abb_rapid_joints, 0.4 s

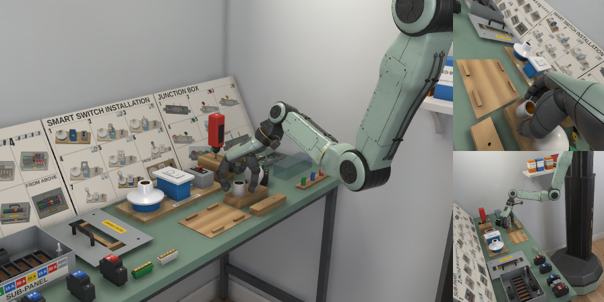R joints 51 12 91 28 -79 -49, 494 -345 857, 0 0 -100, 100 -3 0, 56, tips 19 18 149, 31 93 150, 8 93 150, -13 48 80. Torso joints 721. Base. Camera 292 1089 1518, 16 -92 -35, -98 -17 2
MoveAbsJ [51.2,12.2,90.8,28.0,-78.6,-49.3], vmax, fine, tool0;
g_MoveTo 56.0;
Set_thumb [19.3,18.3,148.5];
Set_index [30.5,93.3,149.9];
Set_middle [8.0,93.3,149.7];
Set_ring [-13.4,48.4,79.7];
Set_torso [721.4];
Set_base [0.0,0.0,0.0];

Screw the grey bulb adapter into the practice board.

MoveAbsJ [51.2,12.1,90.9,27.9,-78.5,-49.3], vmax, fine, tool0;
g_MoveTo 45.3;
Set_thumb [19.3,25.3,148.5];
Set_index [30.5,86.3,149.9];
Set_middle [8.0,86.3,149.7];
Set_ring [-13.4,48.5,79.8];
